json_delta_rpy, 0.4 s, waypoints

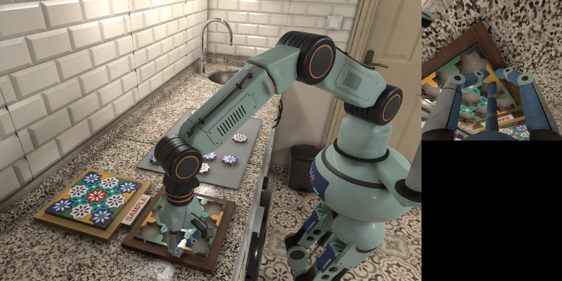R 539 339 36, -1 -1 -100, 98 20 -1, 16, tips 0 -15 146, 14 8 146, -15 9 146. Base. Camera 485 795 596, -1 -86 -51, -100 0 3

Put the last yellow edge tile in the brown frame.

{"arm": {"position": {"x": 0.1, "y": 0.0, "z": -3.4}, "grip": 0.01, "thumb": {"thumb_x": 0.0, "thumb_y": 3.0, "thumb_z": -1.0}, "index": {"index_x": -2.0, "index_y": -1.0, "index_z": -1.0}, "middle": {"middle_x": 4.0, "middle_y": -3.0, "middle_z": -2.0}}, "base": {"forward": -0.1, "left": 0.1, "turn_left": 0.0}}
